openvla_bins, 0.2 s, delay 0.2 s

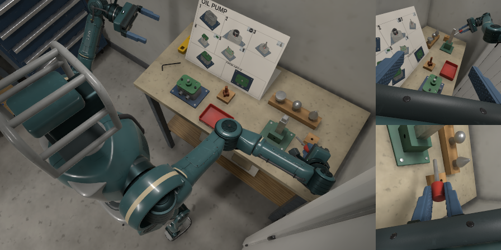R 425 87 979, 23 -36 90, 35 -84 -42, 20. L -142 -360 1036, 92 39 2, -35 85 -40, 110. Base. Camera 1100, -9 -42 -90

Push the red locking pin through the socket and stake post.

120 132 133 143 122 152 1 128 128 128 128 128 128 255 128 128 128
